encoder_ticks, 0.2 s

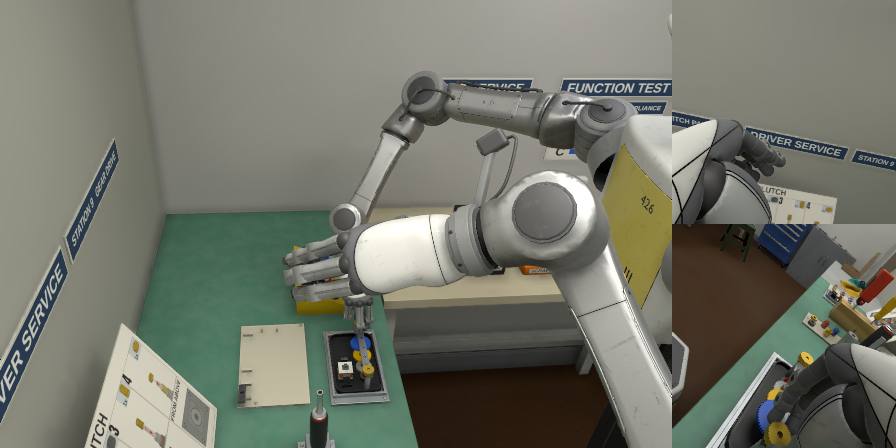R joints 73 55 -117 87 -22 32 69, 535 -174 872, -1 3 -100, -18 98 3, 16, tips 16 35 134, 26 66 135, 7 67 134, -11 47 60. L joints 45 75 -6 135 68 -79 105, 586 265 1394, 34 -66 -67, -90 -43 -3, 104, tips 9 10 133, 25 -112 135, 7 -113 135, -11 -113 131. Torso joints 833. Camera 600 762 1776, 0 -83 -56, -100 -2 4
2879,2669,711,3042,1802,2410,2833,16,16,35,134,26,66,135,7,67,134,-11,47,60,2560,2901,1974,3581,2826,1151,3243,104,9,10,133,25,-112,135,7,-113,135,-11,-113,131,833

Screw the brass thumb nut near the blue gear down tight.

2848,2728,717,3178,1850,2127,2993,1,17,47,130,25,58,132,7,62,132,-11,46,60,2560,2901,1973,3580,2826,1151,3242,104,9,10,133,25,-112,135,7,-113,135,-11,-113,131,833
